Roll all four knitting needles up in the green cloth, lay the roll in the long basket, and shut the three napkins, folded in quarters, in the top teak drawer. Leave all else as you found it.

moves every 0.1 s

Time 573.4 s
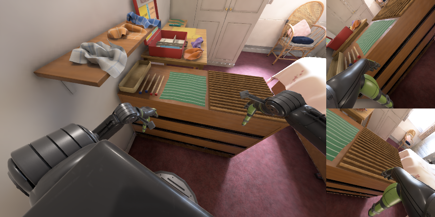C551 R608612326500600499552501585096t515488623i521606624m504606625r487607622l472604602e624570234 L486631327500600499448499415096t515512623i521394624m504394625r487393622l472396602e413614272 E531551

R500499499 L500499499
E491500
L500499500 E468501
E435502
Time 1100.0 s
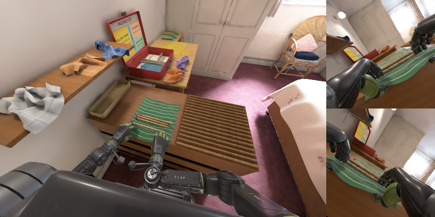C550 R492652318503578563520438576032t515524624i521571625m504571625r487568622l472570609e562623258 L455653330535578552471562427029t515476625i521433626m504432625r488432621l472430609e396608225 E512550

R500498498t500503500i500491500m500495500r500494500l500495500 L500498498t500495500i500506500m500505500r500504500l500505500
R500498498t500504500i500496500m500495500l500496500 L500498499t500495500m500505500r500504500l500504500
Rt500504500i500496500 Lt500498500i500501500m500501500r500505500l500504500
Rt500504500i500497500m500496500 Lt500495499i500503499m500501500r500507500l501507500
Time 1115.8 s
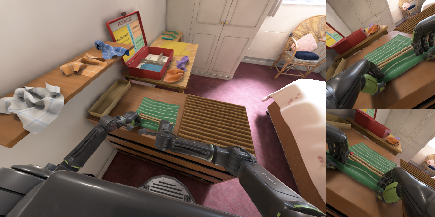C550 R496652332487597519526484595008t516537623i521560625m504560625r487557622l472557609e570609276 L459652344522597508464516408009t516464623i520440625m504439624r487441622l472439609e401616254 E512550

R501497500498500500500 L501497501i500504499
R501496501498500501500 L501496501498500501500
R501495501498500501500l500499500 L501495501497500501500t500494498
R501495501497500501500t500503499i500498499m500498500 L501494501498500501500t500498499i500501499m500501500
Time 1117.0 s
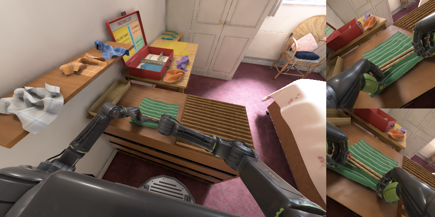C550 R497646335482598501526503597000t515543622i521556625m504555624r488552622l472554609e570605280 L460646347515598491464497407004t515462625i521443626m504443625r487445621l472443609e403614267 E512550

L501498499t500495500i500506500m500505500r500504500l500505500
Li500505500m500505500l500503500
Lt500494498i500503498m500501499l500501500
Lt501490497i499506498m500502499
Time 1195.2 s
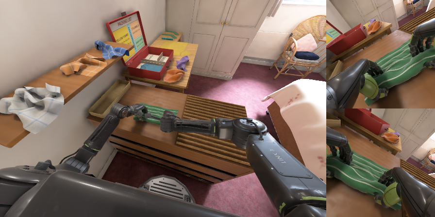C550 R501650348484598513531492595034t515524624i521571625m504576626r488575622l472570609e572585294 L468650359521598502469509405044t515482624i521426625m504419625r488419622l472426609e412619270 E512550

Ri500499499
Rm500493499r500499500l500499500
Ri500499500 Li500502500
R501504498 L500503498497500501500t500496499m500505500r500501500l500502500
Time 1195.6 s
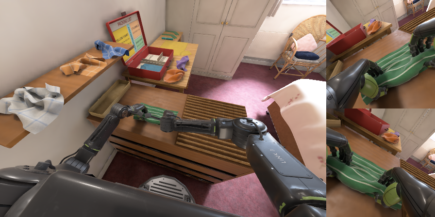C550 R501651347484598513531492595030t515526624i521570625m504573625r488574622l473569609e572585294 L468651359521598502469508405036t516476624i521428625m504423625r488420622l472427609e413619270 E512550

R501503498495500501500r500499500 L500502499494500502500t500496499i500502499
R501499501492500503500t500503500i500498500m500496500l500498500 L501500500492500503500t500497500i500502500m500504500l500502500
R502497502490501504500 L501498500490500504500r500501500
R502496501489501504500r500499500 L501496501489500504500t500498500i500502500m500503500l500502500
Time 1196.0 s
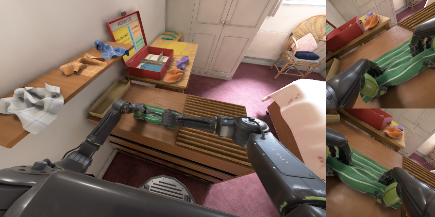C550 R501650348481598504531502595027t515527624i521568625m504570625r488574622l473568609e572584294 L468650358517598492468498405031t516474623i521429625m504426625r488420622l472429609e414618275 E512550

R502496501489500504500m500497500l500498500 L501496501488500504500t500498500i500503500m500503500l500502500
R501496501488500504500t500501500 L502495501488500504500t500497500m500503500r500501500l500502500
R501496502488500504500l500498500 L502495501488500504500i500502500m500503500l500502500
R501495501488500504500t500499500 L501496501488500504500t500498500i500502500r500501500l500502500
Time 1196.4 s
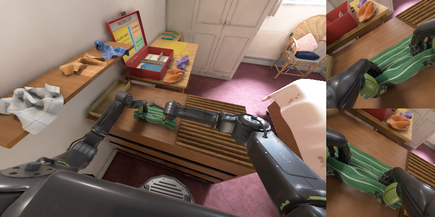C550 R501649348475595484531523592024t515529624i521568625m504568625r488573622l473566609e572582294 L468649358511595472469476408024t516471623i521433625m504430625r488422622l473432609e417614284 E512550

R501495501488500504500l500499500e496494504 L501496501487500504500t499500500i500501500m500502500l500503500
R501496500487500504500e495494504 L501497500487500504500
R501497500487500505500t500499500i500501500 L501497500487500505500t499502500l500502500
R501498500487500505500 L501497500487500505500
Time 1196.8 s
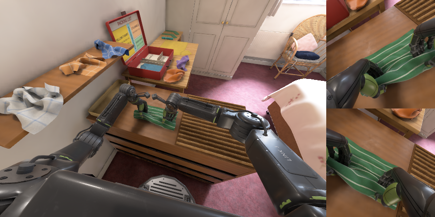C550 R501647347468589466528543586025t515527624i521568625m504567625r488573622l473565609e571580296 L468648358504588454472457414024t515472623i521433625m504431625r488422622l473434609e422610294 E512550

R501498500486500505500t500496501i500503501m500503501r500498500l500508500 L502497500486500505500
R501498500485500504500 L501498500485500505500t500501500i500499500
R501498500485500504500i500501500m500503500 L501498499485500505500
R500499499486500505500 L500498499486500505500
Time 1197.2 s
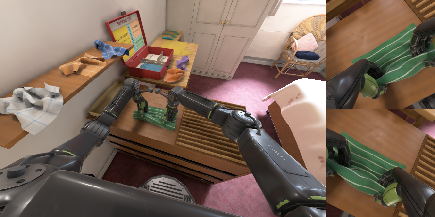C550 R501646347463576447525563573031t515524625i521570625m504570625r488571622l473573609e565580296 L467647357498576435476437427026t515473623i521433625m504431625r488422622l473435609e429604302 E512550

R500499498488500505500 L501498499488500504500
R501499498491500503500m499501500 L501498499491500503500t500501500
hold
hold
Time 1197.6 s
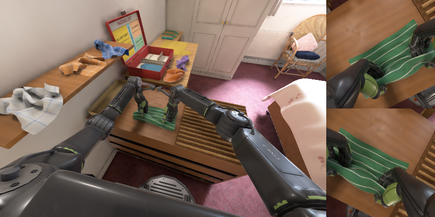C550 R501646346460568439522572566031t515524625i521570625m504570625r488571622l473573609e559580297 L467646357496568427478428434027t515474624i521433625m504431625r488422622l473435609e434600307 E512550

R500498499500500500500m500501501 L500499498500500500500
hold
R501499499
R501498499502500500500t500496499i500504500m500505500r500504500l500504500
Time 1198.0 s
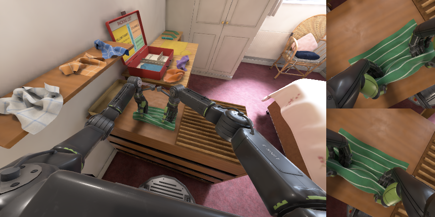C550 R501646346460568439522572566032t515524625i521570625m504571625r488571622l473573609e559580297 L467646357496568427478428434027t515474624i521433625m504431625r488422622l473435609e434600307 E512550

R501496498505500499500t500496500m500506500
R501495498508500497500t500493500i500507500m500509500r500507500l500506500
R500493498511500496500m500504500
R500493497513500496500t500492500i500507500m500505500r500507500l500505500
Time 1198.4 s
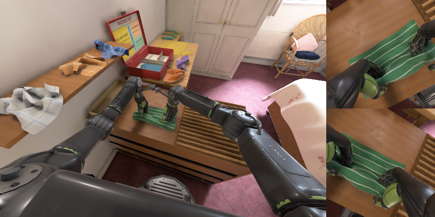C550 R501644346463578449525561575047t515516624i521578625m504579625r488578622l473580609e565580297 L467646357496568427478428434027t515474624i521433625m504432625r488422622l473435609e434600307 E512550

R500494497513500496500l500504500e515494500
R500496497513500496500t500495500i500504500m500503500r500504500l500504500
R500497497512500496500t500498500l500503500
R500498495512500496500t500498500i500502500m500502500r500502500l500503500
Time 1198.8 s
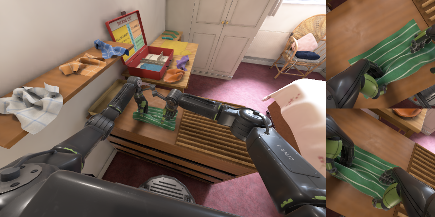C550 R501643346469588465528543586057t515511625i521582625m504583625r488583622l473585609e571578296 L467646357496568427478428434027t515474624i521433625m504432625r488422622l473435609e434600307 E512550

R499499495513500496500
R499499495513500496500t500498500i500502500m500502500r500502500l500502500
R499499494513500496500
R499500494513500496500t500498500i500502500m500502500r500502500
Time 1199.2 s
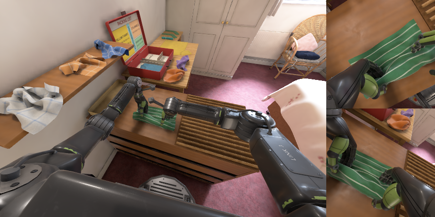C550 R500643345475595484531523592061t515509625i521584625m504585625r488585622l473588609e573578296 L467646357496568427478428434027t515474624i521433625m504432625r488422622l473435609e434600307 E512550

R499501494513500496500i500502500l500501500
R499500494513500496500t500497500i500503500m500502500r500502500l500500501e499500500
R499500494513500496500t500498500i500502500l500501500
R499500495513500495500l500501500
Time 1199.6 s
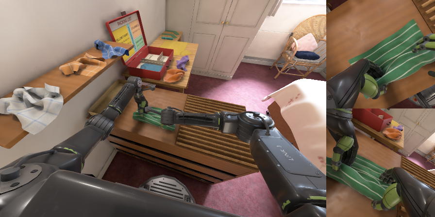C550 R500644344481598504531503595065t515507625i521587625m503587625r488587622l473589609e574579295 L467646357496568427478428434027t515474624i521433625m504432625r488422622l473435609e434600307 E512550

R499502494513500495500
R499502494514500495500
R499503494515500495500
R499503494516500495500 Lt500500501
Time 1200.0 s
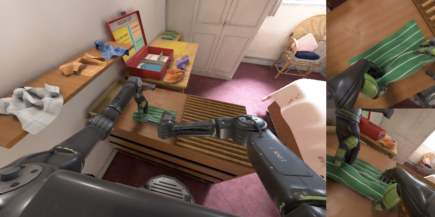C550 R500645343489596525531480593066t515506625i521587625m503587625r488587622l473590609e571582294 L467646357496568427478428434027t515474624i521433625m504432625r488422622l473435609e434600307 E512550

R499503494516500495500e490508499
R499504494515500495500t500501500i500499500e489507499
R499504495514500496500e489508498
R500503496512500496500
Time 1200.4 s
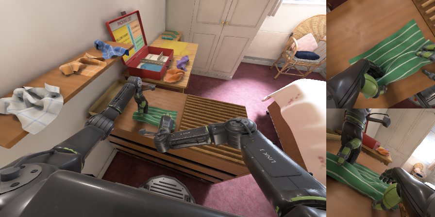C550 R499647341495589546529457586065t515507625i521587625m503587625r488587622l473590609e567586294 L467646357496568427478428434027t515474624i521433625m504432625r488422622l473435609e434600308 E512550

R500502497509500497500
R500502497507500498500
hold
hold
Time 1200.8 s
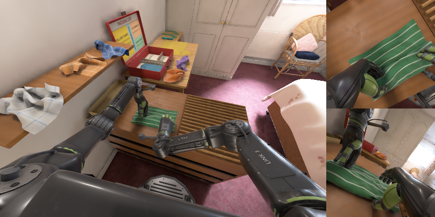C550 R499647341497585553527450582064t515508625i521587625m503587625r488587622l473590609e564589293 L467646357496568427478428434027t515474624i521433625m504432625r488422622l473435609e434600308 E512550

Lt500503500i500497501m500498501r500507500l500492500
Rt501499500
Li500498500
Lm500498500
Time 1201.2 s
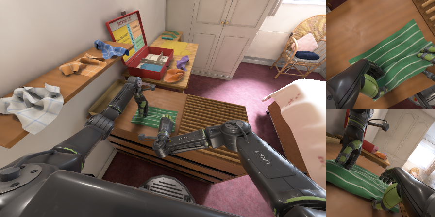C550 R499647341497585553527450582064t515508624i521587625m503587625r488587622l473590609e564588293 L467646357496568427478428434031t514477625i521430626m504431625r488429622l473427609e434600308 E512550

hold
Rt501498500 Lm499498500
hold
Lm500501500
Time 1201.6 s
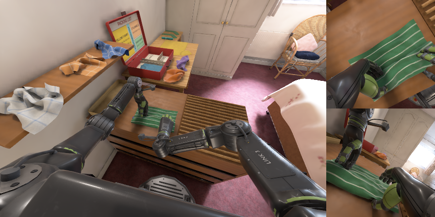C550 R499647341497585553527450582064t515508624i521587625m503587625r488587622l473590609e564588293 L467646357496568427478428434032t514477624i521430625m503429625r488429622l473427609e434600308 E512550

Lm500501500
hold
hold
R501500501t501502500i500498500m501499500r500497500l500497500
R502501503499500500500t501506500i500496500m501498500r500495500l500495500
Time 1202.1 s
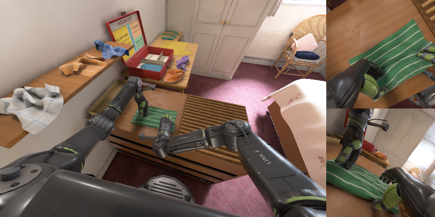C550 R499647341497585553527450582064t515508624i521586625m504587625r488587622l473588609e564588293 L467646357496568427478428434032t514477624i521430625m504430625r488429622l473427609e434600308 E512550

R502502504498500500500t500507500i500496500r500494500l500494500
R502501504498500501500i500497500m500497500r500495500l499495500
R502500504t500505500i500496500m500496500r500495500l499496500
R503500503r500496500l500496500
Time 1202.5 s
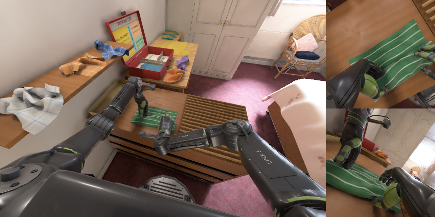C550 R500648343496586550528453584054t515514624i521582625m504584625r488580622l473581609e565588293 L467646357496568427478428434032t514477624i521430625m504430625r488429622l473427609e434600308 E512550

R502501502500500500500t500505500i500496500m500496500r500496500l500497500
R501501501i500496500m500496500r500496500l500496500
Rt500505499i500496499m500496499r500496500l500496500
R501500500i500496500m500496500r500496500l500496500
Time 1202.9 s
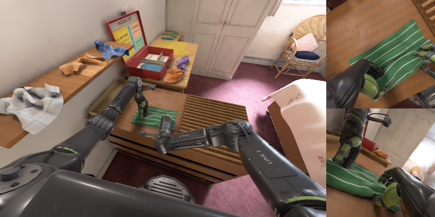C550 R500649344496587550528453584042t515520624i521576625m504578625r488574622l473576609e565588293 L467646357496568427478428434032t514477624i521430625m504430625r488429622l473427609e434600308 E512550

R501500501t500504499i500496500m500497500r500496500l500497500
R501500500t500504500m500497500l500497500
Rt500499501i500501500m499500500
Rt500503500i500498500m500499500r500498500l500498500
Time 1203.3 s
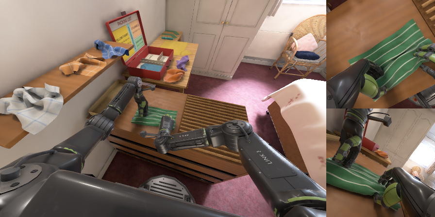C550 R500650344496587550528453584035t515524624i521573625m504575625r488571622l473572609e565588293 L467646357496568427478428434032t514477624i521430625m504430625r488429622l473427609e434600308 E512550

R501500500t500505499i500497500m500498500
hold
R500500499t500504500i500497500m500497500r500498500l500498500
Rt500503500 Lm501500500
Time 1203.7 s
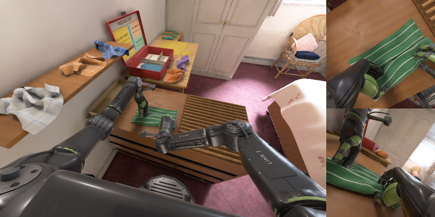C550 R500650345496587550528453584028t516528623i521569625m504573625r488569622l473571609e565589293 L467646357496568427478428434032t514477624i521430625m504430625r488429622l473427609e434600308 E512550

R500500498t500503500i500498500m500498500r500498500l500497500
Rt500504500i500497500m500497500r500497500l500497500
R501500498
Rt500503499i500497499m500497499r500497500l500497500
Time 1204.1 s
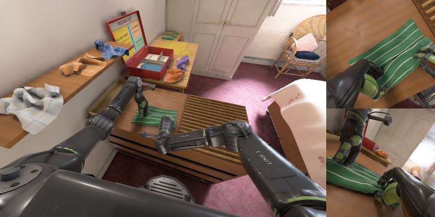C550 R500650344496586550528453584022t515531624i521567625m504570625r488566622l473568609e565589293 L467646357496568427478428434032t514477624i521430625m504430625r488429622l473427609e434600308 E512550

R500500498t500503499i500497499m500497499r500497500l500497500
Ri500498500m500498500
Lm499500500
hold
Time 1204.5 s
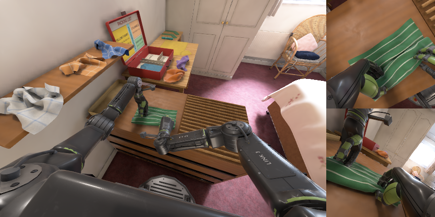C550 R500651344496586550528453584017t516534623i521564625m504567625r488562622l473565609e565589292 L467646357496568427478428434032t514477624i521430625m504430625r488429622l473427609e434600308 E512550

Rt500502500i500499500m500499500r500499500l500499500
hold
Rt500502500i500499500m500499500l500499500
Rt500502500i500499500m500499500r500499500l500499500
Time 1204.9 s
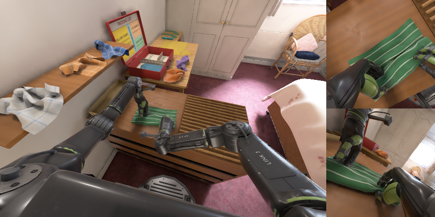C550 R500651344496586550528453584014t515535623i521563625m504566625r488562622l473564609e565589292 L467646357496568427478428434032t514477624i521430625m504430625r488429622l473427609e434600308 E512550

Ri500498500m500498500l500499500 Lm501500500
Rt500502500r500498500l500498500
Ri500498500m500498500
Rt500502500r500498500l500498500 L500497499502500500500t501503500i500497500m500495500r500497500l500497500
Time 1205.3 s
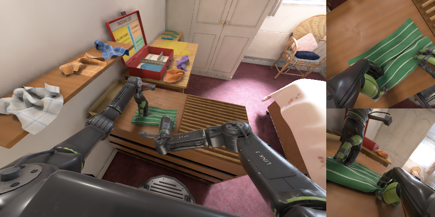C550 R500651344496586550528453584011t515536623i521561625m504564625r488560622l473562609e565589292 L467646357496568427478428434032t514477624i521430625m504430625r488429622l473427609e434600308 E512550

Rt500503500i500498500m500498500 L500495499505500499500
Rl499498500 L500493499509500497500t500506500i500494500m500494500r500494500l500494500
Rt500503499i500498500m500498500 L501492499511500496500l500496500
Rt500503499m500498500l500498500 L501492499512500496500t500506500i500494500m500495500r500494500l500495500
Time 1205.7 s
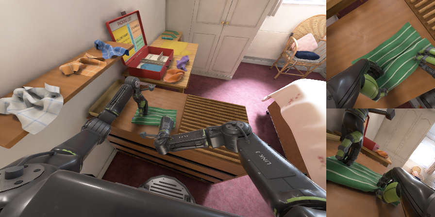C550 R500650344496586550527453584007t515538623i521559625m504562625r488559622l472560609e565589292 L468644358499576435475437426043t515482624i521424625m504423625r488423622l473421609e430603304 E512550

R501498499i500498499 L500493499513500496500l500496500
L500495498513500496500t500504500i500496500m500497500r500497500l500496500
Rm500499500l500499500 L499497497513500496500
R500499499r500499500 L500498495513500495500t500502500m500498500r500498500
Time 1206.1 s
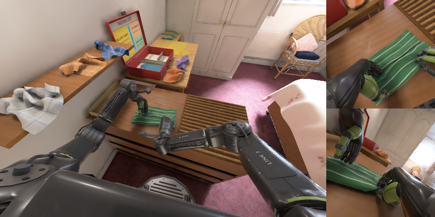C550 R500650344496586550528453584004t515540623i521557624m504560625r488559622l473558609e565589293 L467643358503587452472454416053t515487625i521419625m504419625r488419622l473416609e423608297 E512550

R500499498 L499498494513500495500
R500498497 L499498493513500496500t500502500i500499500r500498500l500499500
R500498497t500501500r500499500 L498498493513500496500m500499500
R500498497 L498498492513500495500t500502500i500498500m500498500r500498500l500498500
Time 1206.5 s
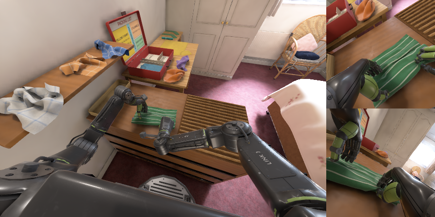C550 R500650343496586550528453584003t515540623i521557624m504560625r488558622l473558609e565589293 L467643356509594468470472409055t515489625i521418625m504418625r488417622l473415609e417613287 E512550

R499499497t500501500 L498499491513500496500
R499499497r500499500 L498499491513500496500t500502500i500498500
R500499497i500499500m500499499 L498499492513500496500t500501500
R500498497 L498499493513500496500
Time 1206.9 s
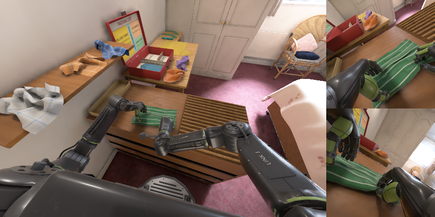C550 R499650343496586550528453584003t515541623i521557624m504560625r488557622l473558609e565590292 L466643354516598487468492405059t515490625i521416625m504416625r488416622l473414609e411616275 E512550

R500498497t500501500m500499500r500499499 L499500492513500496500
Rl500499500 L498502492513500495500t500499500i500501500
R500499498e498497502 L498504492513500495500
R500499497t500502500i500499500m500499500r500501500 L498506492514500496500m500501500r500501500l500501500
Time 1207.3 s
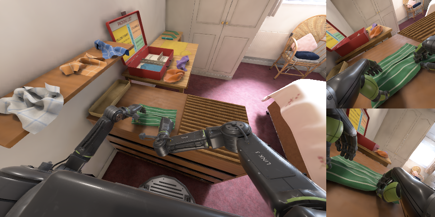C550 R499650342496587550528453584002t515541623i521557624m504559625r488556621l473557609e565589293 L465644352522597506469513406059t515490625i521416625m504416625r488416622l473414609e408619262 E512550

L499507492514500496500
R500499498i500498500l500499500 L499507492513500496500t500497500i500502500
R500499498t500502499m500499500 L498506493511500496500t500499500i500501500
R500499498m500498500l500499500 L498506494510500497500t500498500i500501500m500501500r500501500
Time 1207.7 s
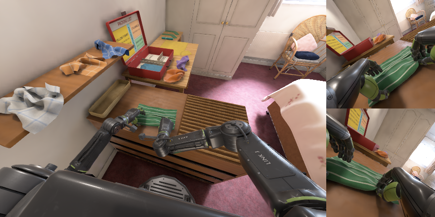C550 R499650341496586550528453584001t515542623i521556625m504559625r488557621l473556609e564589293 L465647350528593525470534411056t515489625i521418625m504417625r488416622l473415609e407620250 E512550

R500499498i500498499r500501500l500499500 L499505495508500497500t500501500
L500503496505500498500
Lt500501500
Ri500498500 L501499499501500500500
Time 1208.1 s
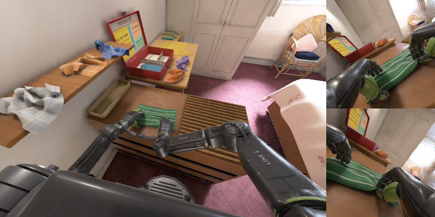C550 R499650341496586550528453584000t515542623i521556624m504557625r488558621l473555609e564589293 L464649348532588534472543414056t515489625i521418625m504418625r488417622l473415609e407620245 E512550

hold
hold
Rt500503499 L501500501r500504500l499504500
L501500502499500500500t500495500i500503500m500501500r500505500l499506500
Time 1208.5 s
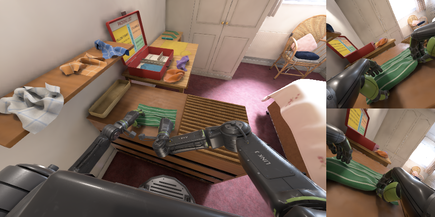C550 R499650341496586550528453584000t515542623i521556625m504557625r488558621l473555609e564589293 L465649349532588535472544415056t515489625i521418625m504418625r488419622l473417609e407620245 E512550

L501501502498500501500t501493500i499504500m500502500r500505500l500505500
L502502503498500501500r500504500l500503500
L502501503t500494499i500504500m500504500r500504500l500504500
L502500501499500500500t500495499i500504500m500504500r500504500l500504500
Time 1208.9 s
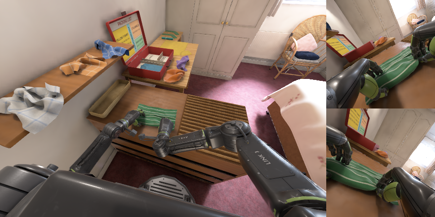C550 R499650341496586550528453584000t515542623i521556625m504557625r488558621l473555609e564589293 L465650350531589533471541414045t516482624i521422625m504420625r488424622l472422609e407620247 E512550

L501500500t500495499i500504499m500504499r500504500l500504500
L501500500t500496500i500504500m500504500r500504500l500504500
Lt500496500i500503500
R501499499 Lt500496500i500503500m500503500r500504499l500503500
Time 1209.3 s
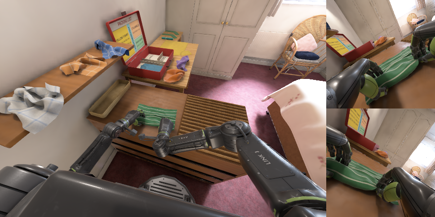C550 R499650341496586550528453584000t515542623i521556625m504557625r488558621l473555609e564589293 L465650350531590532471541413036t516478624i521428625m504426625r487427622l473427609e407620248 E512550

Lt500495500i500503500m500503500r500505499l500503500
Lt500494499i500503500m500503500r500506499l500503500
L501501500i500503500m500503500r500504499
Lt500493499r500502499l500502500
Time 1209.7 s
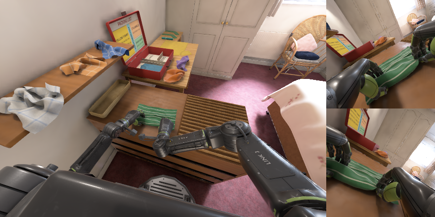C550 R499650341496586550528453584000t515542623i521556625m504557625r488558621l473555609e564589293 L465650350531590532471541414033t516477624i521430625m504428625r487428622l473430609e407620248 E512550

Ll500502500
Lt500493499i500502500m500503500
Lr501501500l500502500
L500501500i500502500
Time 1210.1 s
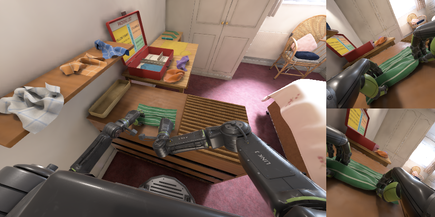C550 R499650341496586550528453584000t515542623i521556625m504557625r488558621l473555609e564589293 L465650350531589532471541414031t516476624i521432625m504428626r487427622l473433609e407620248 E512550

Lt500493499m500504499
L501501500
Li500502499l500501500
L501500500501500500500t499493499
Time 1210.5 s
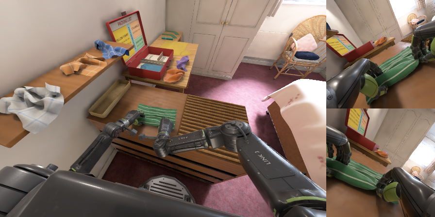C550 R499650341496586550528453584000t515542623i521556625m504557625r488558621l473555609e564589293 L465650351531589532471541414029t516475624i521434625m504428626r488427622l473434609e407620248 E512550

hold
L501500500501500500500
L501499500
L500499500501500500500i500501500
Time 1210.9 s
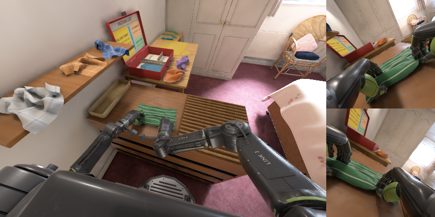C550 R499650341496586550528453584000t515542623i521556625m504557625r488558621l473555609e564589293 L465649351531589534471543414027t516474624i521435624m504429626r488427622l473434609e407620248 E512550

hold
L501500500t500495499m500504499l500501500
L501500500t500495499
hold
